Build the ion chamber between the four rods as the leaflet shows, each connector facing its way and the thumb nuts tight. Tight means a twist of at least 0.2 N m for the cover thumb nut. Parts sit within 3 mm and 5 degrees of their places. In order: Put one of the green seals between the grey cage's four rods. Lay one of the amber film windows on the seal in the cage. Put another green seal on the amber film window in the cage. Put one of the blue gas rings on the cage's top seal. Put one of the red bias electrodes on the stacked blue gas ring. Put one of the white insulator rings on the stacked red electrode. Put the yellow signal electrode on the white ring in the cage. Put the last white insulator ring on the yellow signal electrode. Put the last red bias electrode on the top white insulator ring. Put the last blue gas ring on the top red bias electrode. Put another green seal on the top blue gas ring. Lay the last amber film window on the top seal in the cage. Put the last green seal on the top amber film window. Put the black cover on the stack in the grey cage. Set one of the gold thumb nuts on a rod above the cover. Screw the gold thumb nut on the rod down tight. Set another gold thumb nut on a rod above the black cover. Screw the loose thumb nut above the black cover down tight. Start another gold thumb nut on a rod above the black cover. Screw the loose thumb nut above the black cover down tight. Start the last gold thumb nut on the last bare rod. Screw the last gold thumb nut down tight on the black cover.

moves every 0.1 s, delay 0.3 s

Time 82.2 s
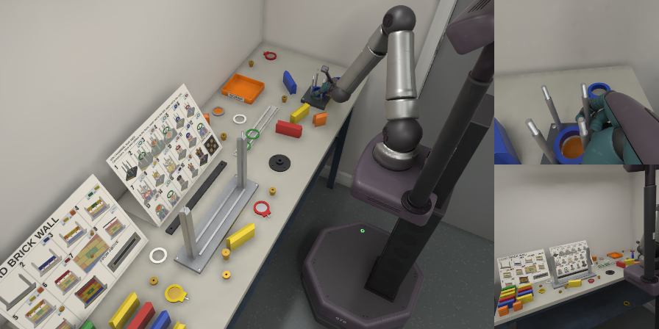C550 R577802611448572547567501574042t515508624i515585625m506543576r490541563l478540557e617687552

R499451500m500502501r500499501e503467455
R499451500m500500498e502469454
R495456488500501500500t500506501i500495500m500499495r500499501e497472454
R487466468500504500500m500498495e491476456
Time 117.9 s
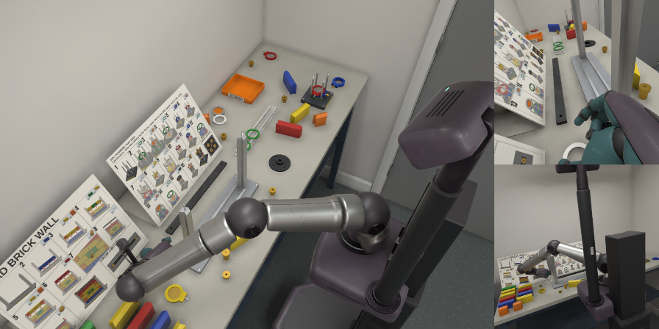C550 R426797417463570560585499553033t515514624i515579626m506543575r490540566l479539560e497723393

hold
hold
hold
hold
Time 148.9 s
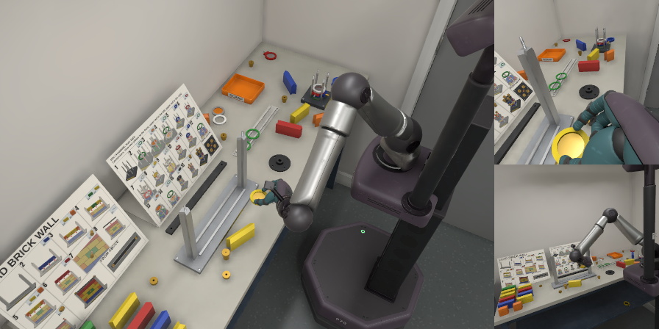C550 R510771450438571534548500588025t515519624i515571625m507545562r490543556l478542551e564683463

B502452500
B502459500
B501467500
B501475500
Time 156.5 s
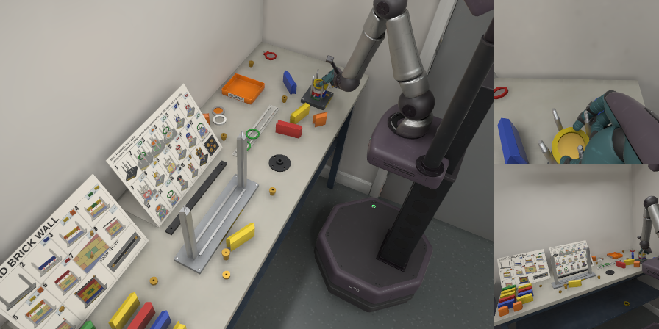C550 R577792610444573539558500582025t514518624i515571625m507545562r490543556l478542551e606670552

hold
hold
hold
Rt501512498i501489497m500500501r500500501l500500501
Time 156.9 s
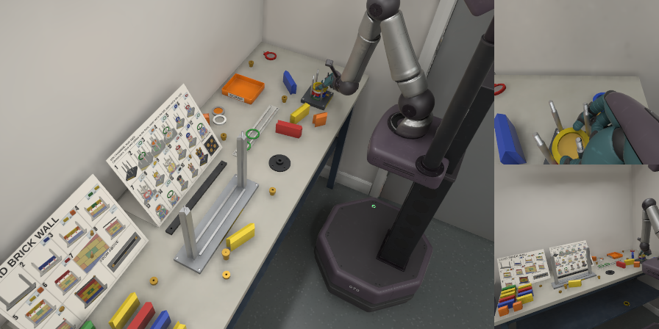C550 R577796610444573539558500582025t514518624i515571625m507545562r490543556l478542551e602674556

Rt501506499i501497499m500499505r500499502l501498504
Rt500499500i500505500m500499506r500499505l501498506
Rt500496500i500508500m500498508r500498505l501498506
Rt500495500i500509500m500499507l500499504
Rt500495500i500505500m500500505r500500502l500499503
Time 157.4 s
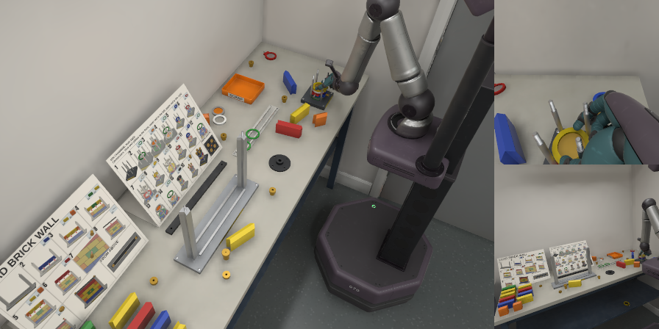C550 R577796610444573539558500582025t515519624i515571625m507544565r490542558l478541553e602674556

Rt500498500i500501500r500500502l500500502
Rr500500502
R501493499r500500502
R501482499r500500502
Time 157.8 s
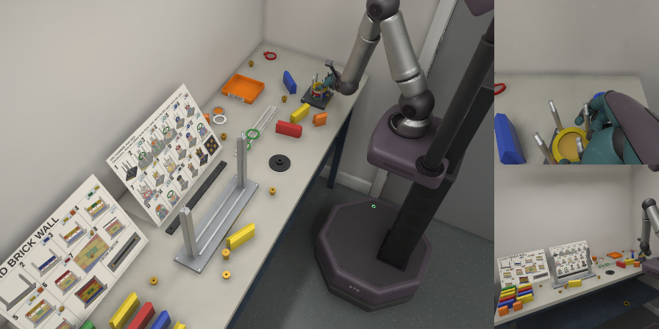C550 R577796610444573539558500582033t515514624i515580625m507543574r490541563l478539559e602674556

R501469499
R501460500r500499501
R500456500
R499454499
R487459495500501500500
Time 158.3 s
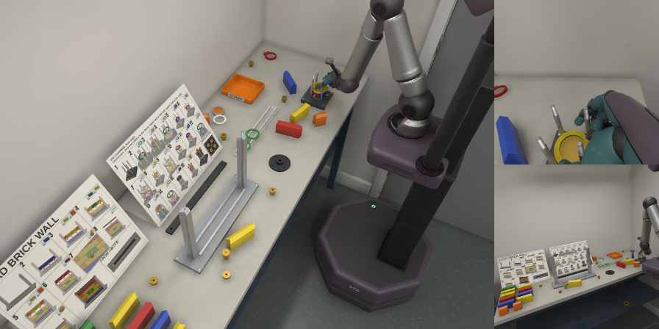C550 R577792610444573539558500582033t515514624i515579625m507543574r490541565l478539560e605671552

R467471488500501501500
R448485482500502501500
R436496478500502501500
R432503476500503500500
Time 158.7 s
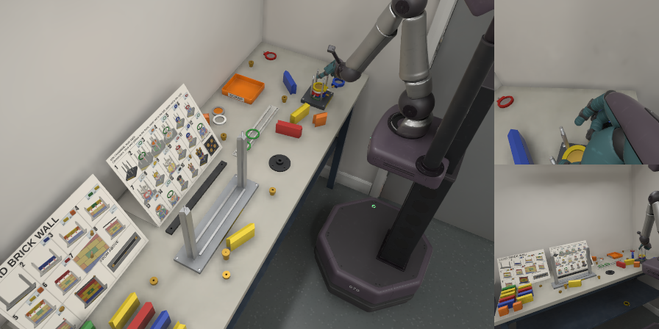C550 R576778610444573540558500581033t515514624i515579625m507543574r490540566l478539560e617663541

R431506475500503500500
R431508474
R431509474501502501500
R431510475501502501500
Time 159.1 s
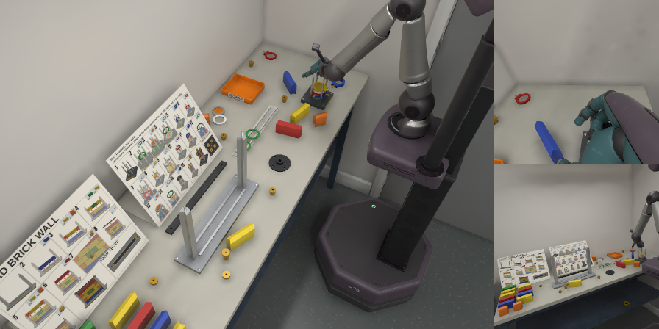C550 R559775605445573541560500580033t515514624i515579625m507543574r490540566l478539560e612664539

R431511475500503501500
R431511475500503501500
R431511475
R432511476500502501500
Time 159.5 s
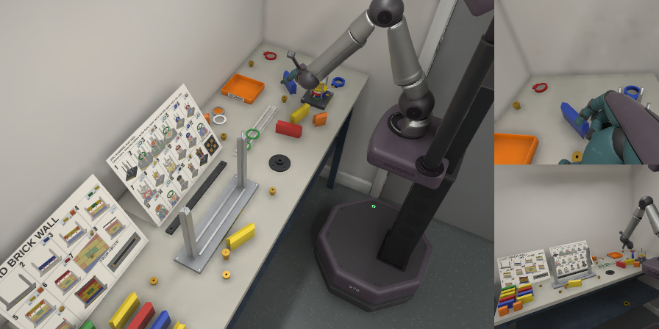C550 R537777597446572543562500578033t515514624i515579625m507543574r490540566l478539560e598671540

R432511476500502501500
R432512476501503501500
R433514476
R434517476501502501500
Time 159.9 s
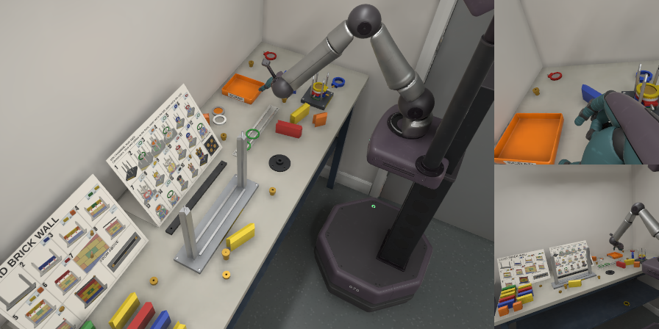C550 R515781590447572545564500576033t515514624i515579625m507543574r490540566l478539560e584680540

R435520477500502501500
R439525478500502501500
R445530480500502501500
R457532484500502501500
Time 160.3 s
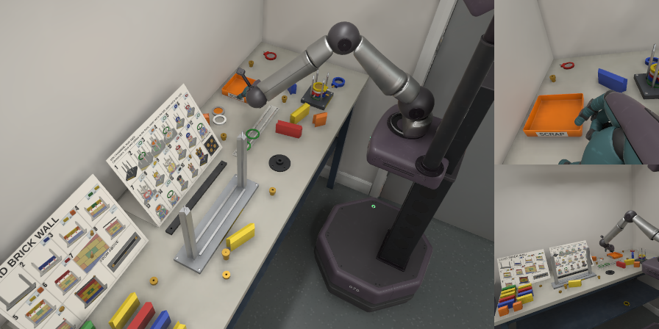C550 R493785583448571547567500575033t515514624i515579625m507543574r490540566l478539560e571694538

R471531490
R484525495
R494516498
R498507499501500501500
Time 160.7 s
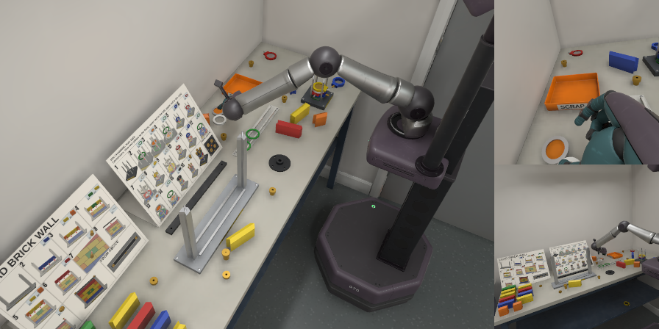C550 R475794577449571548569500573033t515514624i515579625m507543574r490540566l478539560e560714534

hold
hold
hold
hold
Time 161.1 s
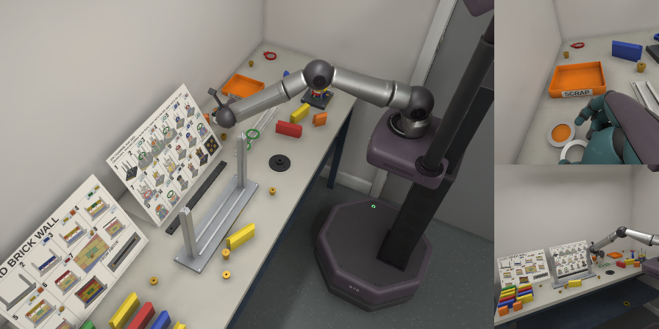C550 R471801576449571549569500572033t515514624i515579625m507543574r490540566l478539560e557723533

R502507501
R502516501
R502523501
R502526500
R502524500499500500500
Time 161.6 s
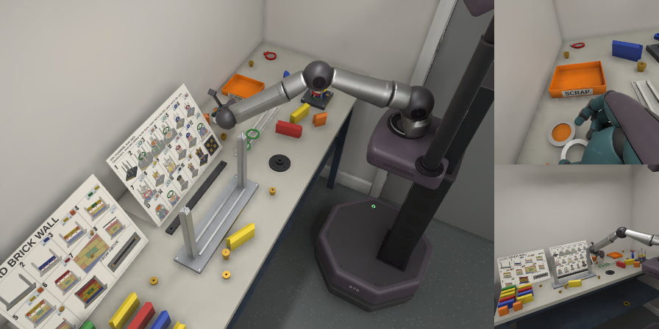C550 R471801576449570549569500572033t515514624i515579625m507543574r490540566l478539560e556724532

R502520500
R502513500
hold
hold
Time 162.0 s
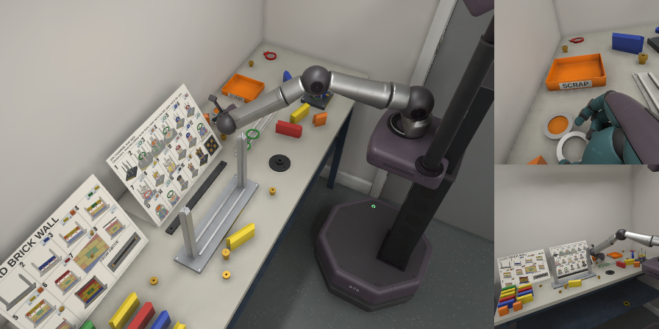C550 R471809576449571549569500572033t515514624i515579625m507543574r490540566l478539560e555729532

Rt500505500i500495500
hold
Rt500505500i500495500
Rt500506500i500494500
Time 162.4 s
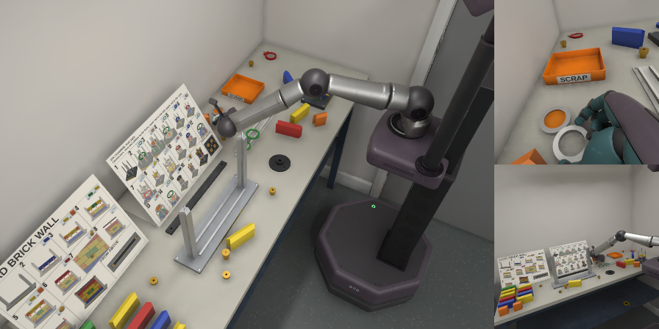C550 R471812576449571549569500572033t515514624i515579625m507543574r490540566l478539560e555732533

Rt500508499i501492499m500500498r500500498l500500498
Rt500510499i501491499m500500497r500500497
Rt500509499i501491499m500500497l501500497
Rt500510498i501490498m500500497r500501498l501501498
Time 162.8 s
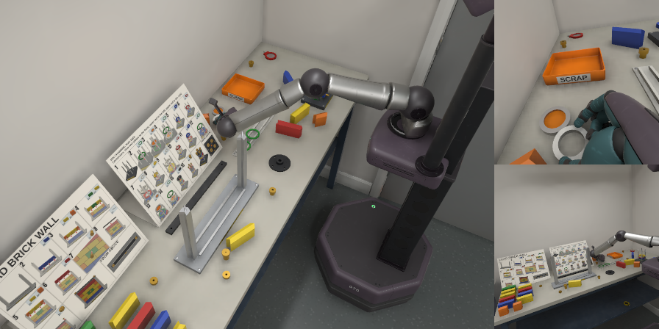C550 R471812576449571549569500572027t515518624i515575625m507543574r490540566l478539560e555732533

Rt500511498i501489498r500501498l500501498
Rt500512497i501487497m500500498
Rt500514497i501486497r500501498l500500499
R501498500t500515497i501485497m500500499l500500499
R501489500
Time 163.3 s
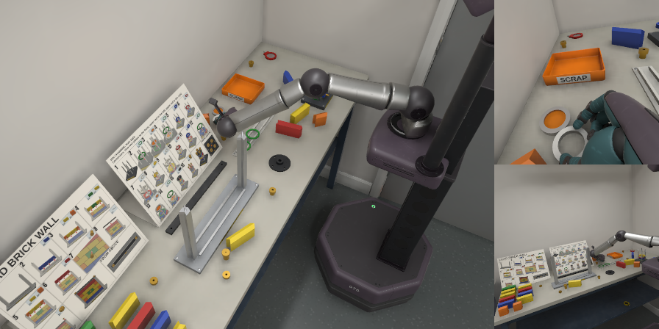C550 R471812576449571549569500572023t516521624i516573625m507544569r490541562l478540556e555731533

R502477501t501517496i502483496m500501498r500500499l500500499
R510462504500500501500t501518496i502482496r499500498l500501498e509463502
R520453507499499501500t501513497i501487497m500500497r499501497e515446505
R534451512498498502500m500500497l501501498
R545453516498498502500t502515497i502486497r500501498
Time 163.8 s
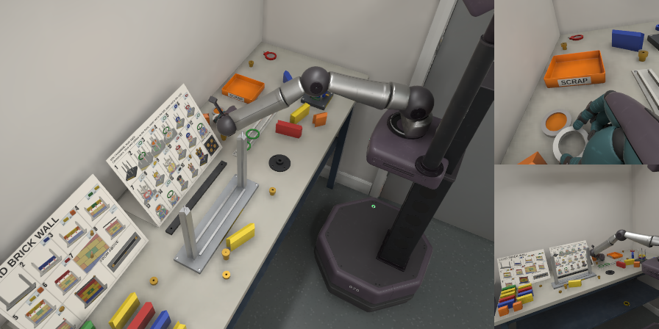C550 R471808576449571549569500572023t515521624i515572625m507544567r490542560l478540554e555730533

R554458520498498502500t502518496i503483496m500501498l500500498
R559462521498498502500t502521495i503480494
R562466522498498501500t502524494i502477493
R564469522497498501500t503526493i503474492
